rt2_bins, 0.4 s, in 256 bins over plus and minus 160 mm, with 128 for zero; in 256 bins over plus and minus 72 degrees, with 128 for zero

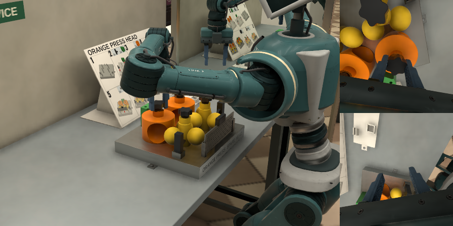R 339 -141 209, -1 1 -100, -88 -47 1, 54. L 370 193 149, 0 0 -100, 54 84 0, 35. Base. Camera -269 1196 644, 47 -79 -40, -86 -52 1

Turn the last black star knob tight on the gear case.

0 128 128 128 128 128 128 130 128 128 128 128 128 126 141 128 128 128
